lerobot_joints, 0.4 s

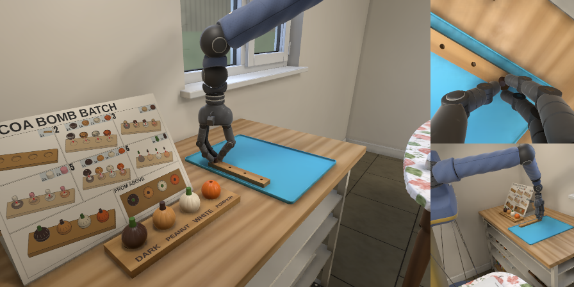R joints 98 14 -122 83 -61 10 119, 847 -31 42, 0 -1 -100, 77 64 0, 2, tips 0 -14 177, 15 13 179, -15 8 178. Torso joints 759. Base. Camera 173 450 415, 76 -54 -37, -58 -81 -1
{"j1.pos": 97.7, "j2.pos": 14.1, "j3.pos": -122.1, "j4.pos": 82.7, "j5.pos": -61.2, "j6.pos": 10.5, "j7.pos": 119.3, "grip.pos": 2, "thumb_x.pos": 0.0, "thumb_y.pos": -14.2, "thumb_z.pos": 177.2, "index_x.pos": 15.2, "index_y.pos": 13.4, "index_z.pos": 178.7, "middle_x.pos": -15.2, "middle_y.pos": 7.8, "middle_z.pos": 178.4, "t1.pos": 758.8, "forward.pos": 0.0, "left.pos": 0.0, "turn_left.pos": 0.0}

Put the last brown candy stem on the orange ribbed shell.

{"j1.pos": 99.5, "j2.pos": 14.6, "j3.pos": -121.3, "j4.pos": 84.3, "j5.pos": -62.4, "j6.pos": 11.2, "j7.pos": 120.2, "grip.pos": 0, "thumb_x.pos": 0.0, "thumb_y.pos": -9.5, "thumb_z.pos": 175.7, "index_x.pos": 15.2, "index_y.pos": 9.3, "index_z.pos": 177.3, "middle_x.pos": -15.2, "middle_y.pos": 10.2, "middle_z.pos": 177.5, "t1.pos": 758.9, "forward.pos": 0.0, "left.pos": 0.0, "turn_left.pos": 0.0}
